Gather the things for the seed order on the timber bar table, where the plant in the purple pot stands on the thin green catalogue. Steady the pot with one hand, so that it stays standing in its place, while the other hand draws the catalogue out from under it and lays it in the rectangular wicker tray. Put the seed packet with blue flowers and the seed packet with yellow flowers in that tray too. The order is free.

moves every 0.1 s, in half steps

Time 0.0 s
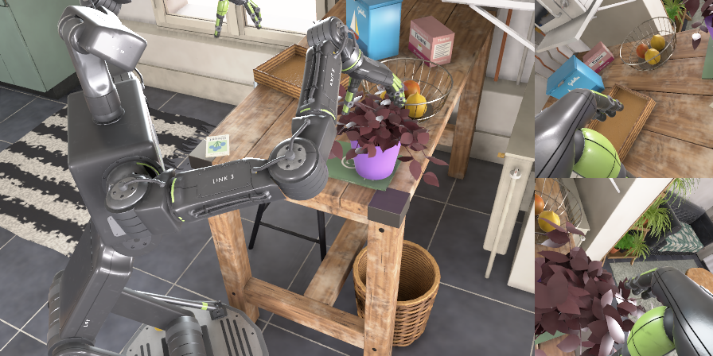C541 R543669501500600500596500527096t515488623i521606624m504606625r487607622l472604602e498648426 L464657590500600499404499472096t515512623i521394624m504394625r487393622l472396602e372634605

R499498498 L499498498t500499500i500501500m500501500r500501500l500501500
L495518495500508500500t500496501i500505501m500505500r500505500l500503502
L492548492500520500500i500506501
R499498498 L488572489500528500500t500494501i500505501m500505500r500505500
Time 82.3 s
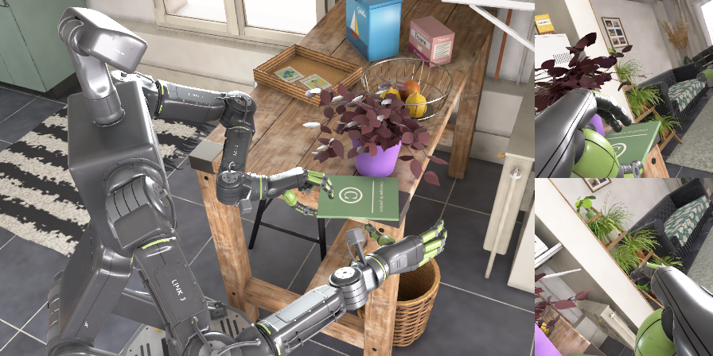C541 R553711444519524595598489483096t515473614i521621614m504621616r488622612l471619591e455699365 L512721478572569488431567474044t515483624i524423625m506423626r490460566l479461560e460701554

R523484401500498498500 L547508456525498491500e515498436
R522482405 L526504475514498495500e505504462
R519484420500498498500 L505500495e498506489
R508488457
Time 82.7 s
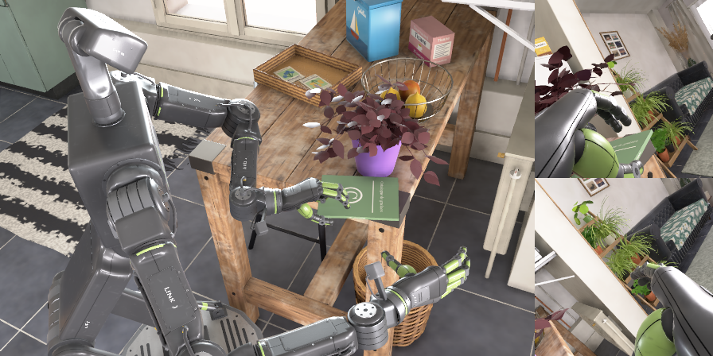C541 R558709423518524595598488484096t515473614i521621614m504621616r488622612l471619591e452702365 L519723472574567497434573481044t515483624i524423625m506423626r490460566l479461560e461701546

L495498503500502500500
R498496501
L498498501
hold
hold
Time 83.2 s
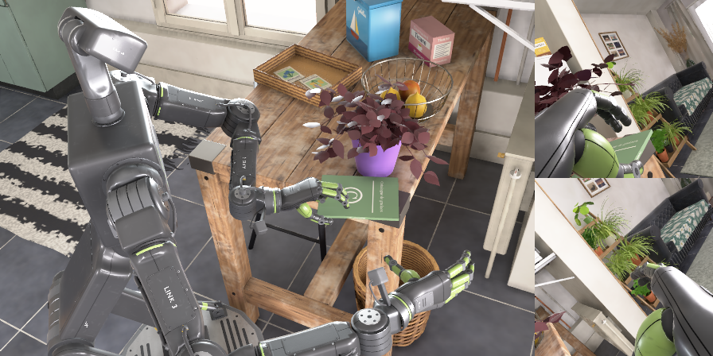C541 R559708421518524595598488485096t515473614i521621614m504621616r488622612l471619591e452702366 L518723472574567496434573482044t515483624i524423625m506423626r490460566l479461560e461701546

R499496504
R499496506 L499498504
hold
hold
hold
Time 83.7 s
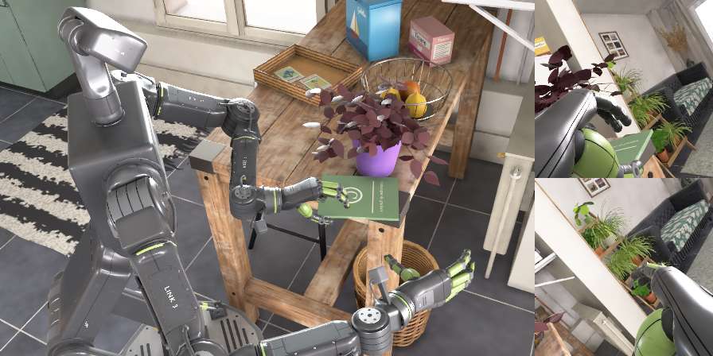C541 R559708422518524595598488485096t515473614i521621614m504621616r488622612l471619591e452702366 L519723473574567496434573481044t515483624i524423625m506423626r490460566l479461560e461701546

L496506501505490495500e492520480
L495514503511482490500e484540463
L493516503511478486500e480544456
L495518505513474487500e478542452
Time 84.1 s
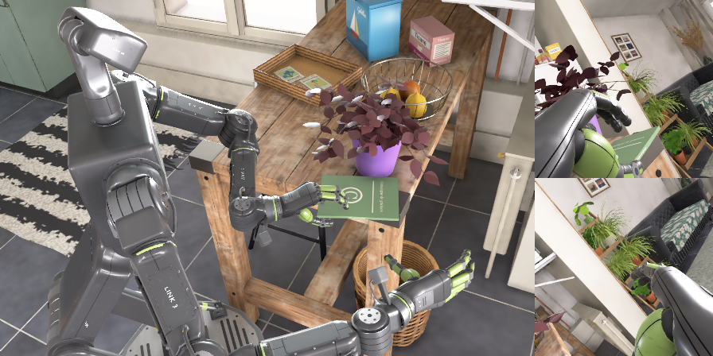C541 R559708422518524595598488485096t515473614i521621614m504621616r488622612l471619591e452702366 L519725473577563506439577480044t515483624i524423625m506423626r490460566l479461560e458708540

L494518507513474487500e477540449
L492518506513474487500e477534447
L493520504516474485500e484516445
L497520505515474487500e491506444
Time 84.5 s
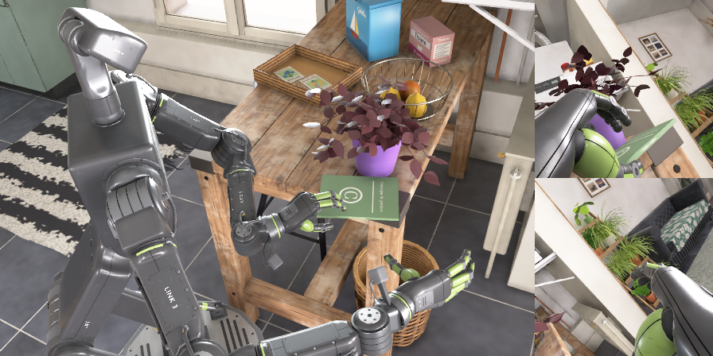C541 R559708422518524595598488485096t515473614i521621614m504621616r488622612l471619591e452702366 L518730475580552531453586477044t515483624i524423625m506423626r490460566l479461560e454714530

L509516512511478488500e492502455
L523514518509484490500e491504469
L533512524505492495500e489510485
L541510528e487516501
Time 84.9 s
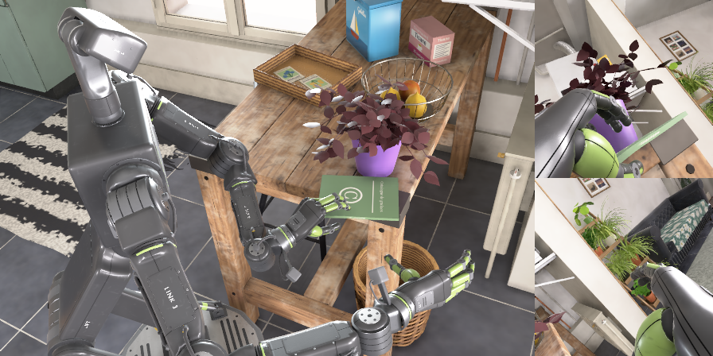C541 R559708422518524595598488485096t515473614i521621614m504621616r488622612l471619591e452702366 L522733478578543544462590478044t515483624i524423625m506423626r490460566l479461560e452716523

L539504528500500500500e491514504
L528502521e492512500
L514500511e494508499
hold
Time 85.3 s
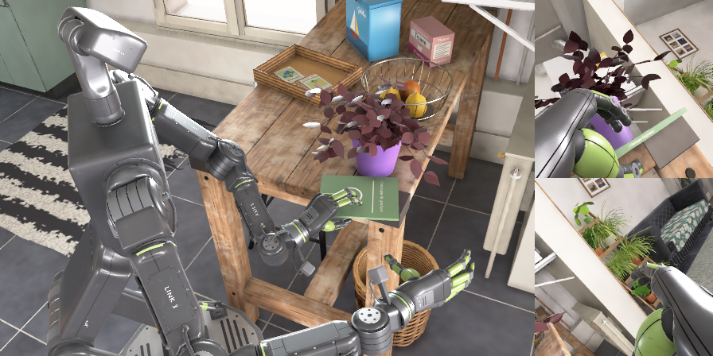C541 R559708422518524595598488485096t515473614i521621614m504621616r488622612l471619591e452702366 L530734483578544545462590478044t515483624i524423625m506423626r490460566l479461560e450718524

hold
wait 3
Lt500495500i500504500m500505500
hold
Lt500495500i500504500m500505500
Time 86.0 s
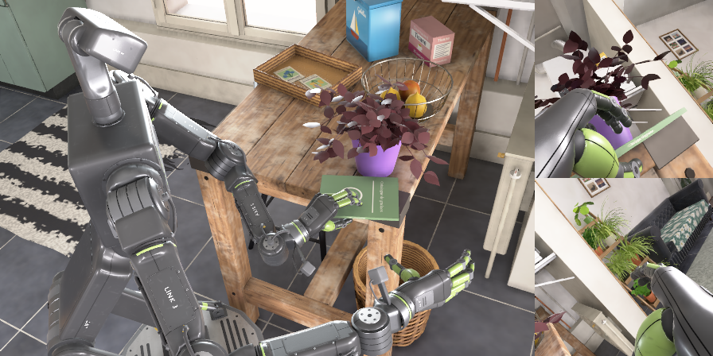C541 R559708422518524595598488485096t515473614i521621614m504621616r488622612l471619591e452702366 L530734483578543545462590478038t515480624i524426625m506426626r490460566l479461560e450718524

Lt500496500i500504500m500505500
Lt500497500i500504500m500505500
Lt500497500i500504500m500505500
Lt500496500i500504500m500506500
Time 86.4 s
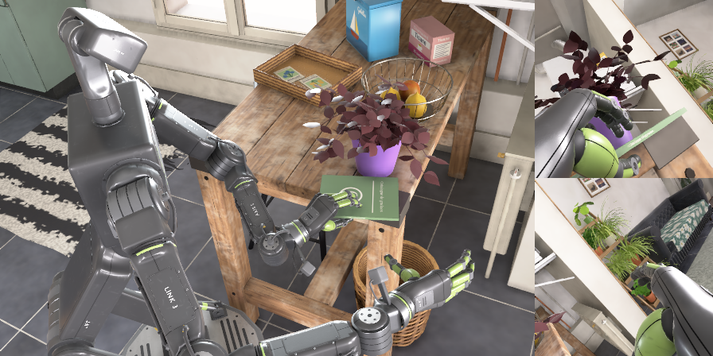C541 R559708422518524595598488485096t515473614i521621614m504621616r488622612l471619591e452702366 L530734483578543545462590478029t515476624i524431625m506432626r490460566l479461560e450718524

Li500504500m500505500
Lt500496500i500504500m500506500
Lt500496500i500504500m500506500
Lt500496500i500504500m500506500
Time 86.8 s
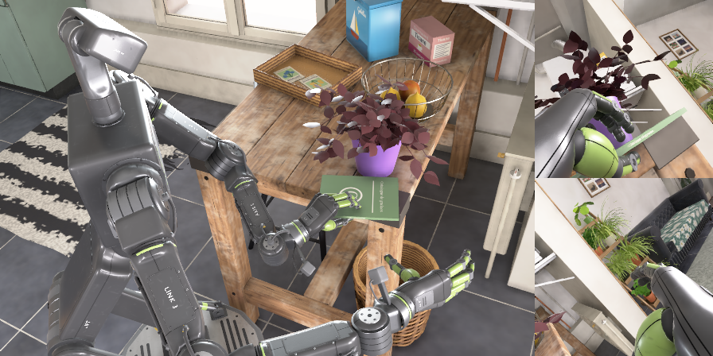C541 R559708422518524595598488485096t515473614i521621614m504621616r488622612l471619591e452702366 L530734483578543545462590478020t515472624i524435625m506438626r490460566l479461560e450718524

Lt500496500i500504500m500506499
Lt499496500i500504500m500506499
Lt499501500i500504500m500503500
Li500504500m500500499
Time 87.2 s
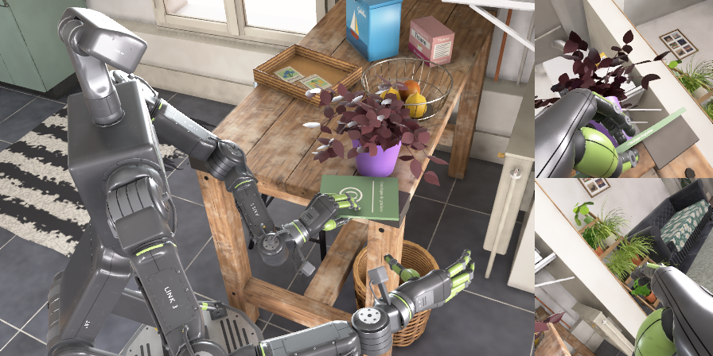C541 R559708422518524595598488485096t515473614i521621614m504621616r488622612l471619591e452702366 L530734483578543545462590478012t515469625i524440625m506444626r490460566l479461560e450718524

Lt500501500i500505500m500500499
Li500505500
Li500505500
Lt500493498i499502499m500502499r500500499
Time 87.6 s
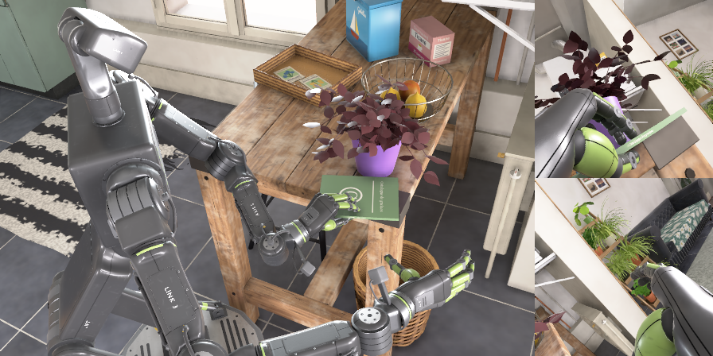C541 R559708422518524595598488485096t515473614i521621614m504621616r488622612l471619591e452702366 L530734483578543545462590478012t515471625i524444626m506443625r490460566l479461560e450718524

Lt502481495i498506497m500507497r500500497l500500498
Lt503472489i497511494m499512494l500500497
Lt503475490i497514493m499513493r500500497
Li497516493m499514493r500500497l501500497
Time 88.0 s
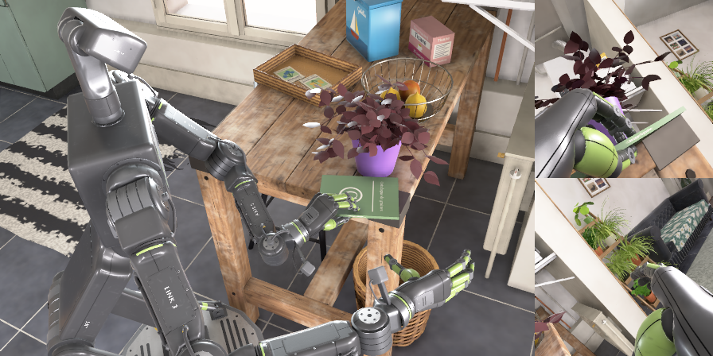C541 R559708422518524595598488485096t515473614i521621614m504621616r488622612l471619591e452702366 L530734483578543545463590478005t516464623i523444625m506444625r490460563l479461557e450718524

Lt502478491r500500497
Lr500500497l501499498
Lr500500497l500500498
hold
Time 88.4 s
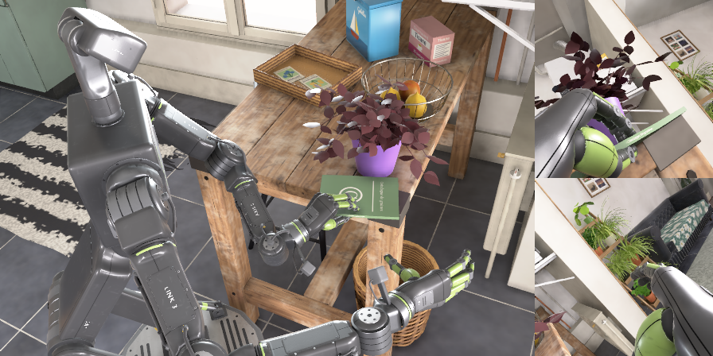C541 R559708422518524595598488485096t515473614i521621614m504621616r488622612l471619591e452702366 L530734483579542545463591478005t516464623i523444625m508444625r490460560l479460554e450718524

L497494495498506501500t501478491m497515492r500499497l500500498
L495482488498514500500e494508517
L491472486495518495500e488516524
L488466489492520490500i498514494m502511494r500499499l500499499e487518528
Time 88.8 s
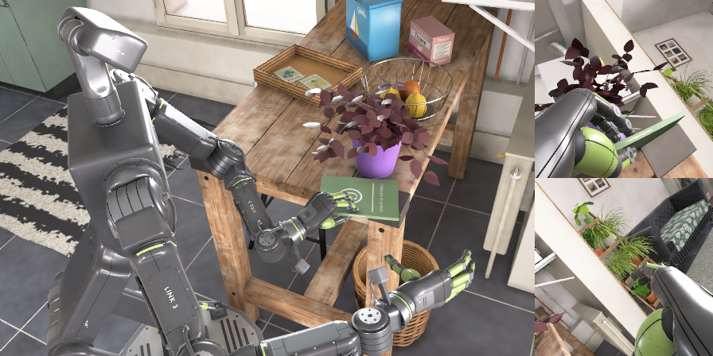C541 R559708422518524595598488485096t515473614i521621614m504621616r488622612l471619591e452702366 L529731481583542537463591480003t515464623i523445625m502447624r490459557l479460552e449720528

L488466491491522488500e491512531
L489466493491520486500
L491474496493516488500r499499499l500499499
hold
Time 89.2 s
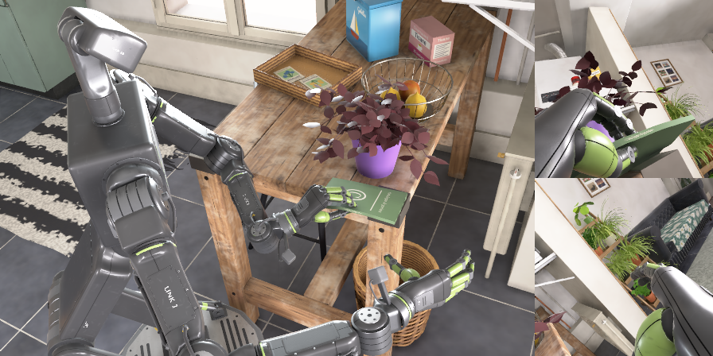C541 R559708422518524595598488485096t515473614i521621614m504621616r488622612l471619591e452702366 L527724479591536522469592479003t516464623i524446625m506447624r490459557l478459552e448722534

L498494500
hold
hold
Le511490498
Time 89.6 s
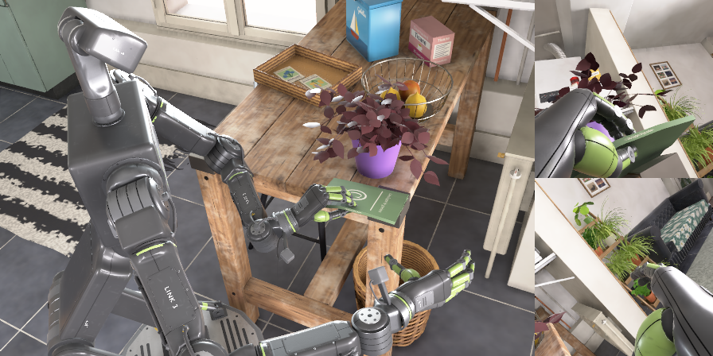C541 R559708422518524595598488485096t515473614i521621614m504621616r488622612l471619591e452702366 L528724478591536521469593479003t516464623i524446625m506447624r490458556l478459551e448722534

Le531468501
Le541450499
Le542444496
L498496500e539444491
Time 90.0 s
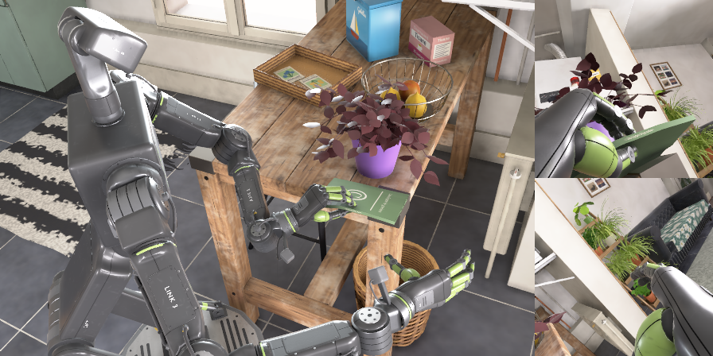C541 R559708422518524595598488485096t515473614i521621614m504621616r488622612l471619591e452702366 L527724478591535521469593479003t516464623i524446625m506447624r490458556l478459551e456712535

L498496501e536444486
L498494501e533440483
Le525450481
Lt500478491m499509495r500499499
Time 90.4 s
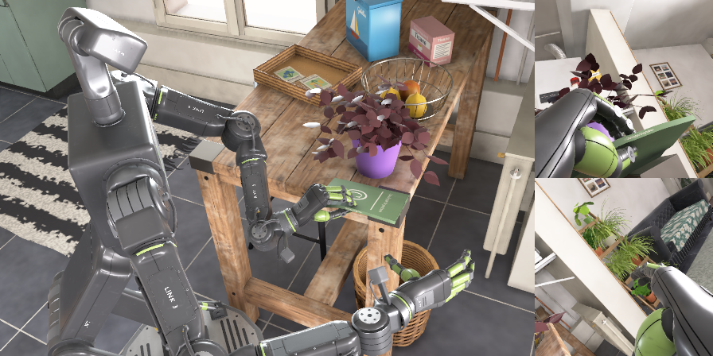C541 R559708422518524595598488485096t515473614i521621614m504621616r488622612l471619591e452702366 L528724478591535521469593479003t516464623i524446625m506447624r490458556l478459551e463700532

hold
hold
L488488505496510499500
L477480509494520499500e499500549
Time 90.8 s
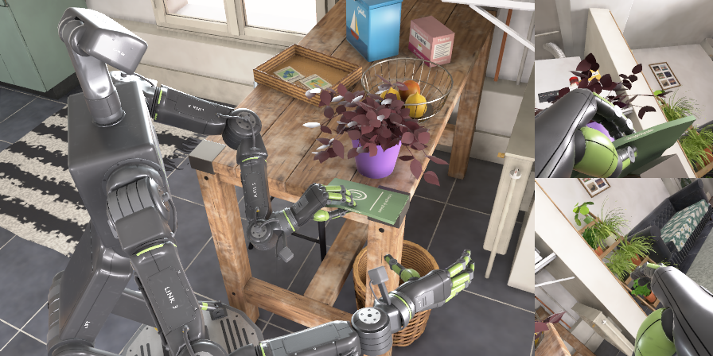C541 R559708422518524595598488485096t515473614i521621614m504621616r488622612l471619591e452702366 L527723478592536519468592479003t516464623i524446625m506447624r490457556l478459551e463699534

L472476514492526498500e495506565
L468476515490528498500e490508570
L461478518488530499500e485508574
L456480520487530501500e478508577
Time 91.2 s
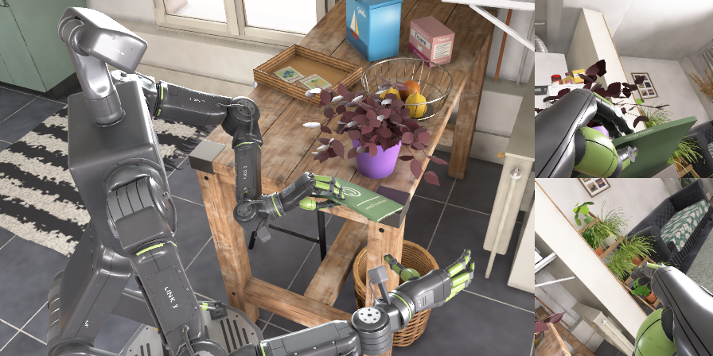C541 R559708422518524595598488485096t515473614i521621614m504621616r488622612l471619591e452702366 L521719480593536500465591479003t516464623i524445625m506447624r490457556l478459551e461701550

L453480526487528503500e469514579
L450480527489528504500e467508579
L445484532491528504500e471490578
L440484535491528504500e473474578
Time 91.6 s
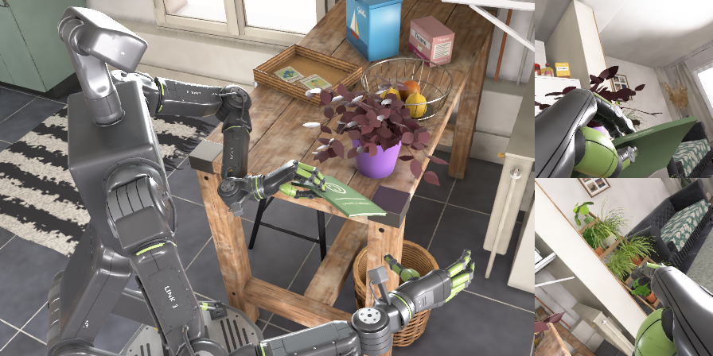C541 R559708422518524595598488485096t515473614i521621614m504621616r488622612l471619591e452702366 L509715486588538473456588480002t516464623i524445625m506447624r490457556l478459551e454701568

L439488539493528504500e468470577
L446492539497526505500e465470572
L465496525e478482542
L488498507500504500500e495492511
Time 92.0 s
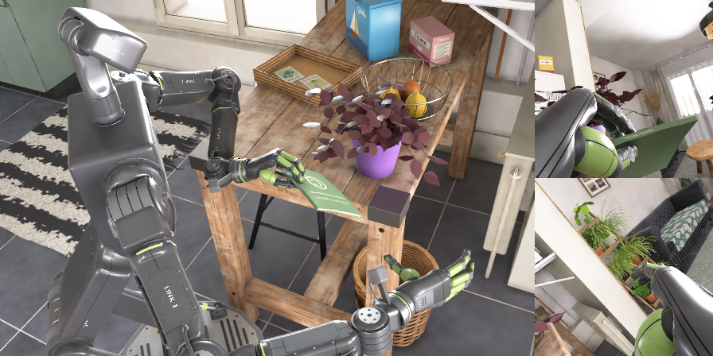C541 R559708422518524595598488485096t515473614i521621614m504621616r488622612l471619591e452702366 L498713492581540458450585485002t516464623i524445625m506447624r490457556l478459551e448696582

hold
hold
hold
hold
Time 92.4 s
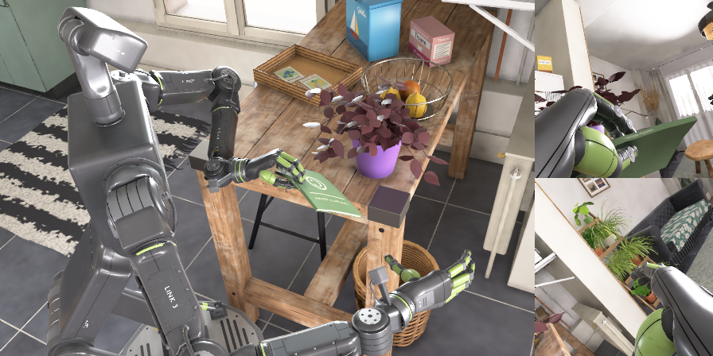C541 R559708422518524595598488485096t515473614i521621614m504621616r488622612l471619591e452702366 L498714492581540457450585485002t516464623i524445625m506447624r490457556l478459551e448695582

hold
L497498503t499478491i496514493
hold
hold
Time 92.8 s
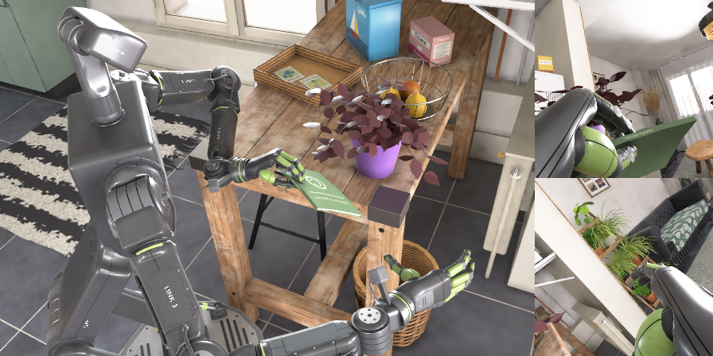C541 R559708422518524595598488485096t515473614i521621614m504621616r488622612l471619591e452702366 L498714492581540457450585485002t515464623i522446625m506447624r490457556l478459551e448695582

hold
Le489514504
Le471538512
Le458552513
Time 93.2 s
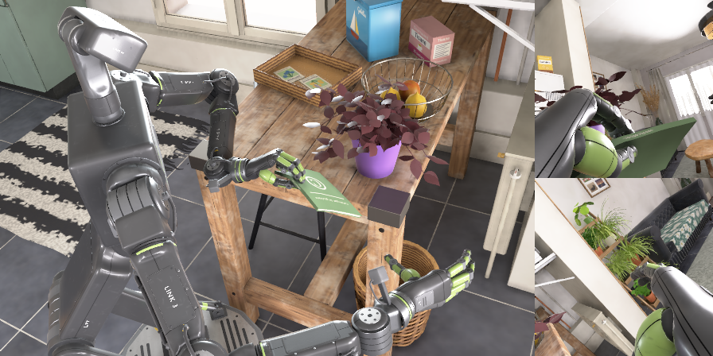C541 R559708422518524595598488485096t515473614i521621614m504621616r488622612l471619591e452702366 L498714492581540457450585485002t515464623i522446624m506447624r490457556l478459551e445699583

Le453556509
Le450556505
Le451554501
Le449552496
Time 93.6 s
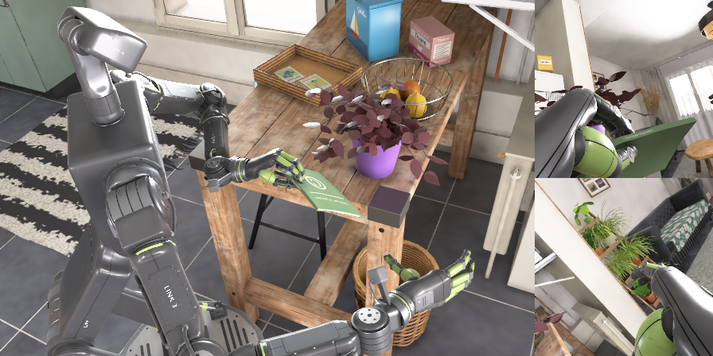C541 R559708422518524595598488485096t515473614i521621614m504621616r488622612l471619591e452702366 L498714492581540457450585485002t515464623i522446624m506447624r490457556l478459551e434711585

Le448552492
L496500501e449550488
Le448548484
L487496511500504498500e447532498
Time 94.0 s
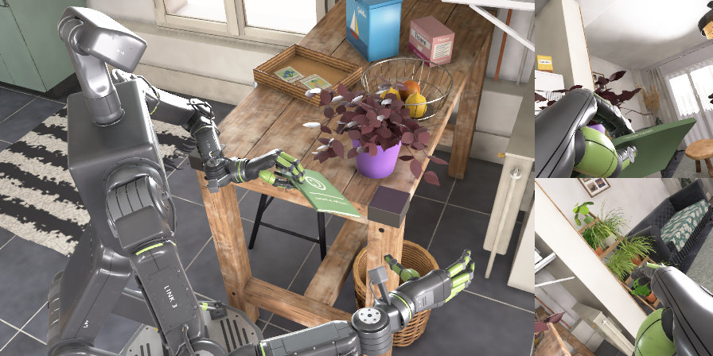C541 R559708422518524595598488485096t515473614i521621614m504621616r488622612l471619591e452702366 L498714492581540457450585485002t515464623i522446624m506447624r490457556l478459551e422722582

L467492537503510497500
L448490564509514496500
L442494581515514497500
L446500588522510495500
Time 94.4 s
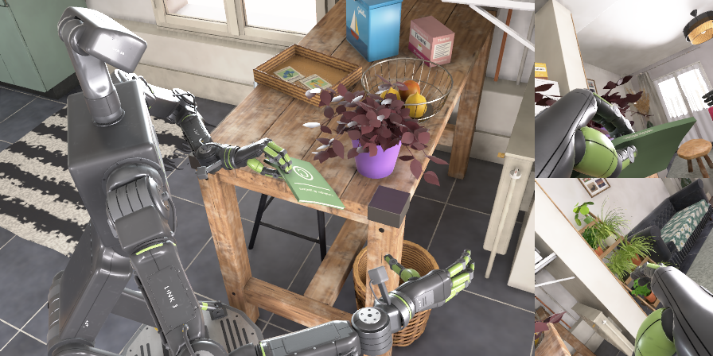C541 R559708422518524595598488485096t515473614i521621614m504621616r488622612l471619591e452702366 L488713504578542453451587496002t515464623i522446625m506447624r490457556l478459551e408715596

L460504593529502492500e426416569
L476502593532496493500t499479492
L491498592532494493500
L498496594532490493500
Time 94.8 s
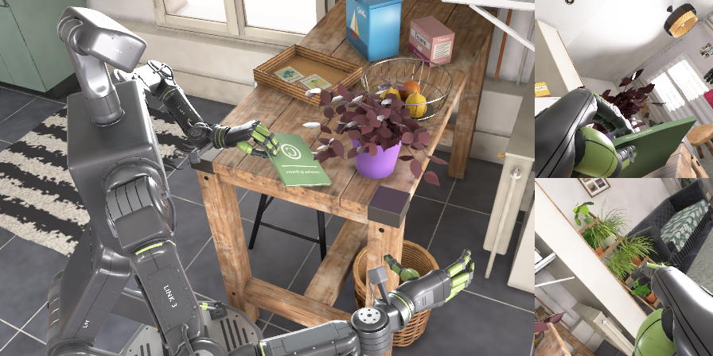C541 R559708422518524595598488485096t515473614i521621614m504621616r488622612l471619591e452703366 L483714525580548464455588516002t515464623i522446624m506447624r490457556l478459551e392697608

L506494598532488495500
L513490600530488497500
L520484599524488502500
L526480599517488506500
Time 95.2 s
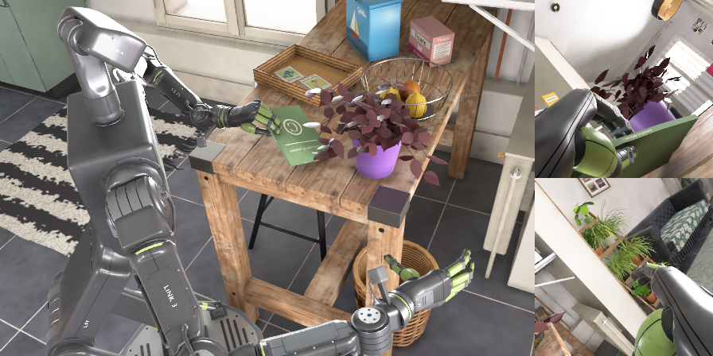C541 R559708422518524595598488485096t515473614i521621614m504621616r488622612l471619591e452703366 L486712547583553483454583531003t514464623i522446624m506447624r490457556l478459551e382682612

L535472597508488508500
L542466594502488509500
L544464591495488511500
L545462589491490512500
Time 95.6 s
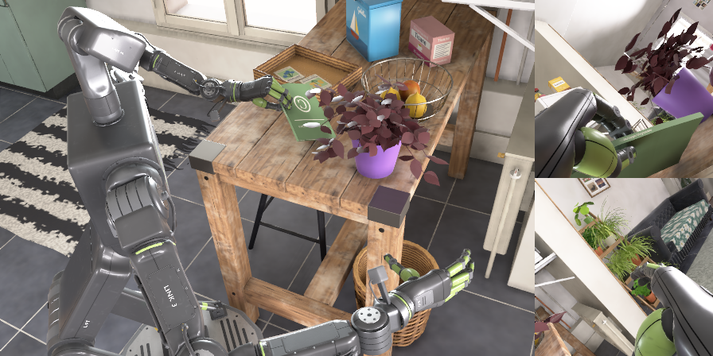C541 R559708422518524595598488485096t515473614i521621614m504621616r488622612l471619591e452703366 L495706568580559491445579528002t514464623i522446624m506447624r490457556l478459551e379675613

L542458590489490512500
L541458590487488511500
L538458591487488513500
L536458593485490513500
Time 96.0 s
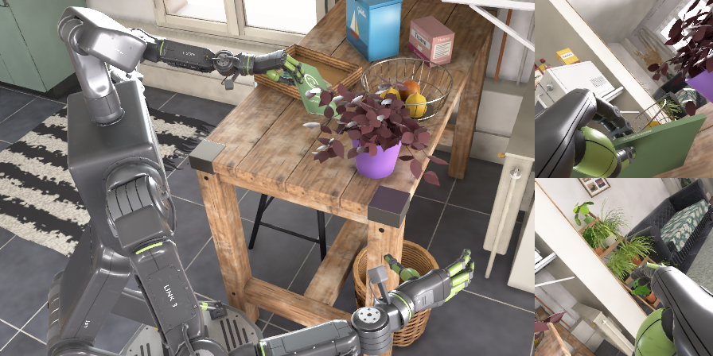C541 R559708422518524595598488485096t515473614i521621614m504621616r488622612l471619591e452703366 L505698588574567490435574516002t513464623i522447624m506447624r490457556l478459551e381673614

L531458594481490512500
L527462595479490511500t501478491i499512495
L522460600477488511500
L517466601474488512500
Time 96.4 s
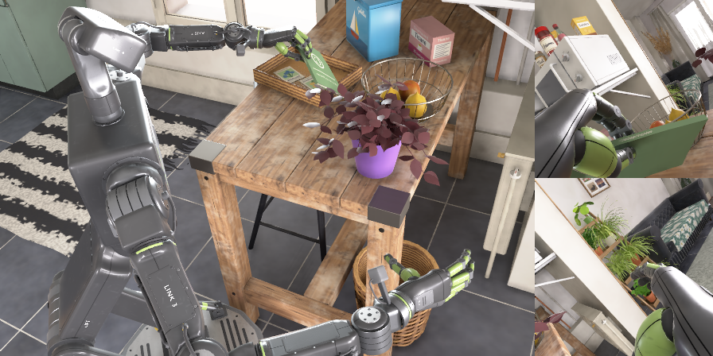C541 R559708422518524595598488485096t515473614i521621614m504621616r488622612l471619591e452702366 L512690609568571484428569499002t513464623i523447624m507447624r490457556l478459551e386670614

L513468602473488512500
L509474601471486510500i498510496
L503480599469486509500
L498488596469486509500
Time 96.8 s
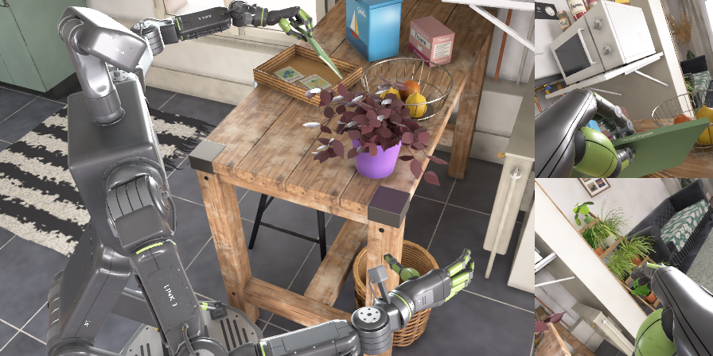C541 R559708422518524595598488485096t515473614i521621614m504621616r488622612l471619591e452702366 L514685631564572473423559478002t513465623i524448624m507447624r490457556l478459551e395669614

L495496589471486508500
L494500570478488505500t502477491i497509496m499510495
L494500534489494504500
L496496507
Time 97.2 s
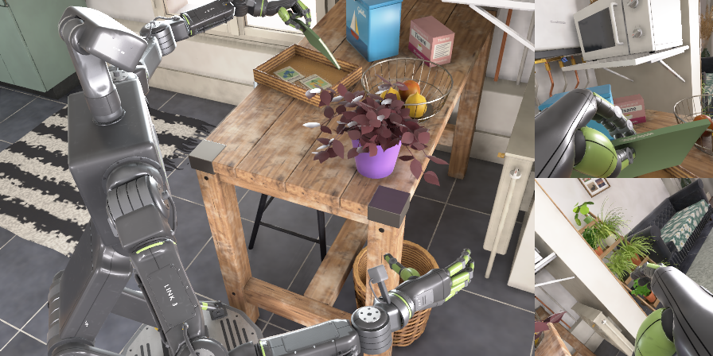C541 R559708422518524595598488485096t515473614i521621614m504621616r488622612l471619591e452702366 L514685646562570465422551463002t513464623i524447624m507447624r490457555l478459551e402669613

hold
Lt503477490i498510495m498511494
hold
hold
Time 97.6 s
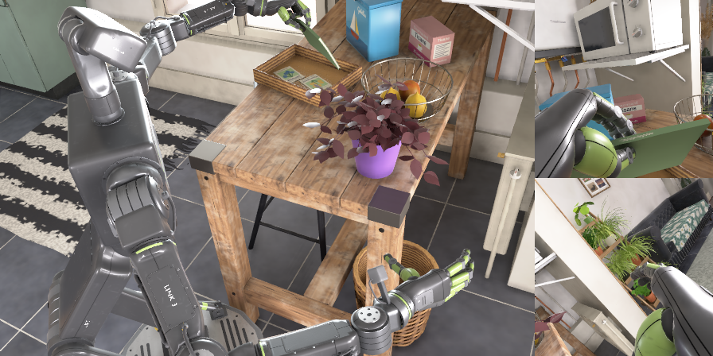C541 R559708422518524595598488485096t515473614i521621614m504621616r488622612l471619591e452702366 L514685645562570465422551463002t513464623i524448624m506447624r490457555l478459551e402669613

L499496496
hold
Lt504477491i497510496m499510494
hold
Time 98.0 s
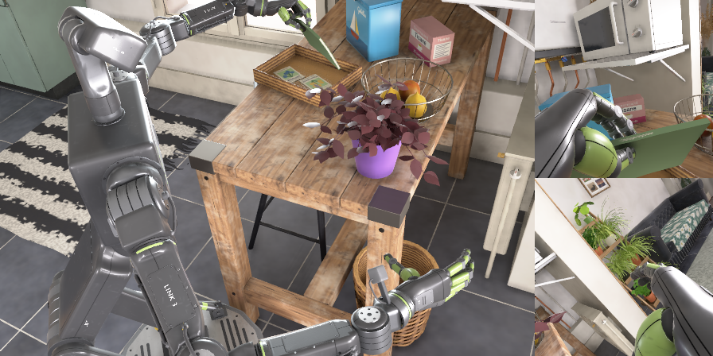C541 R559708422518524595598488485096t515473614i521621614m504621616r488622612l471619591e452702366 L514685645562570466422551463002t513464623i524447624m505447624r490457555l478459551e402669614

hold
L496506499502492499500
L496516501503482497500
L493522504503478495500
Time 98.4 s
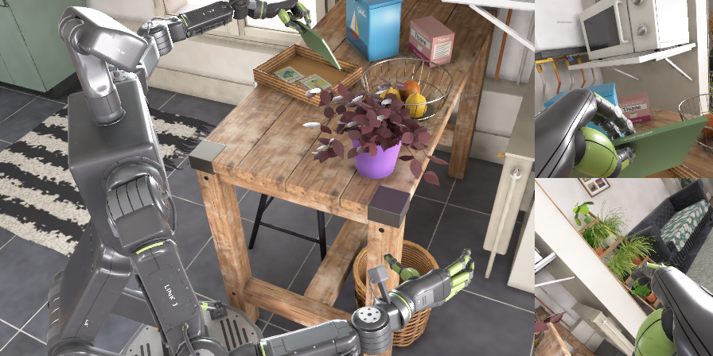C541 R559708422518524595598488485096t515473614i521621614m504621616r488622612l471619591e452702366 L514687646565570471425552458002t514465623i524447624m504447624r490457555l478459551e399670614

L493524504505476495500
L495526503505474497500
L495528503505476495500
L497538503505480495500
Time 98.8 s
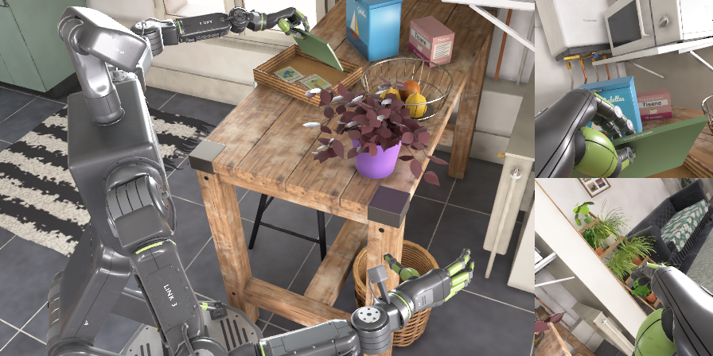C541 R559708422518524595598488485096t515473614i521621614m504621616r488622612l471619591e452702366 L513693647571569486436555447002t514465623i524447624m504447624r490457555l478459551e393669614

L500552502503484495500
L502550499503490495500
L499544498505494497500t504477491i497511495m501509496
L490532491505498497500
